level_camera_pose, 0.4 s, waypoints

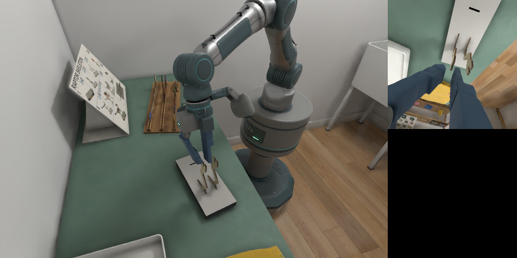R 34 470 407, 14 95 -28, 90 0 44, 15. Camera 649, 0 66 75, 100 0 0
R509617352514595472590500544015

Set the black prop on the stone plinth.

R504605365513595471592500539015
